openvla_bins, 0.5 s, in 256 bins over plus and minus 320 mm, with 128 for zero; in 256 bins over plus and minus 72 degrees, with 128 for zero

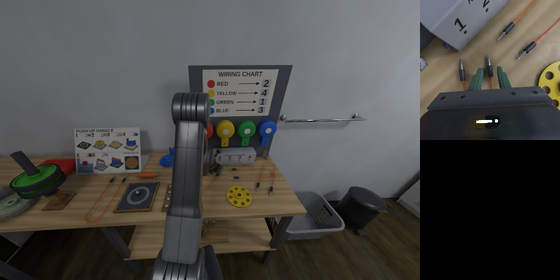R 47 204 897, 31 53 79, 79 32 -53, 32. Base. Camera 1484, 0 -85 -53

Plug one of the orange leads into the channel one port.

128 134 132 128 128 128 74 128 128 128
